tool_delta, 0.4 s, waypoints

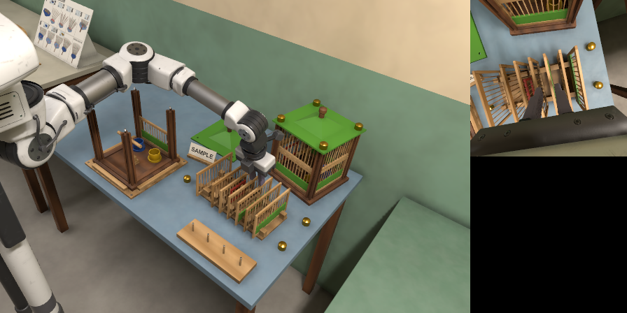R 117 742 824, 17 97 19, 74 0 -68, 24. Base. Camera 889, 4 63 78, 100 -7 0

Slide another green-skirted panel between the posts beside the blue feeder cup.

R489505547500500500500 B500500500
